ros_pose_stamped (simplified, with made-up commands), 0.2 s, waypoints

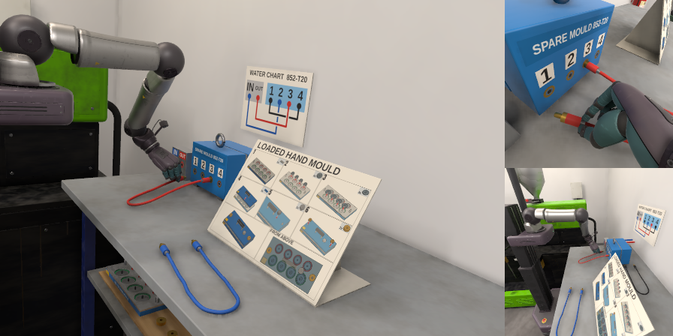R 563 151 39, 42 13 -90, 28 -96 0, 1, tips 16 32 124, 17 51 125, 6 44 69, -10 40 61, -21 40 55. Base. Camera -127 -1103 464, 62 74 -24, 78 -62 11
pose: {position: {x: 0.5633, y: 0.1508, z: 0.0390}, orientation: {x: -0.965, y: -0.138, z: -0.222, w: 0.033}}
gripper: {position: 0.0010}
thumb: {thumb_x: 0.0157, thumb_y: 0.0317, thumb_z: 0.1243}
index: {index_x: 0.0170, index_y: 0.0514, index_z: 0.1251}
middle: {middle_x: 0.0063, middle_y: 0.0441, middle_z: 0.0688}
ring: {ring_x: -0.0096, ring_y: 0.0401, ring_z: 0.0609}
little: {little_x: -0.0207, little_y: 0.0395, little_z: 0.0554}
base: {forward: 0.0000, left: 0.0000, turn_left: 0.000}

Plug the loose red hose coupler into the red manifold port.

pose: {position: {x: 0.5303, y: 0.1896, z: 0.0690}, orientation: {x: -0.962, y: -0.160, z: -0.218, w: 0.039}}
gripper: {position: 0.0000}
thumb: {thumb_x: 0.0168, thumb_y: 0.0458, thumb_z: 0.1202}
index: {index_x: 0.0191, index_y: 0.0384, index_z: 0.1200}
middle: {middle_x: 0.0063, middle_y: 0.0441, middle_z: 0.0658}
ring: {ring_x: -0.0096, ring_y: 0.0402, ring_z: 0.0586}
little: {little_x: -0.0207, little_y: 0.0395, little_z: 0.0534}
base: {forward: -0.0003, left: -0.0005, turn_left: 0.000}
